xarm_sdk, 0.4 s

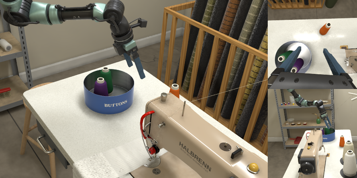R 400 238 178, 29 22 -93, 60 -80 0, 80. Camera 509 -730 758, -9 82 -56, 99 15 5
arm.set_servo_cartesian([400.5, 237.5, 177.9, 179.9, -21.3, 37.1])
arm.set_gripper_position(850)

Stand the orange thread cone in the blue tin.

arm.set_servo_cartesian([496.4, 240.8, 165.5, 180.1, -22.2, 29.5])
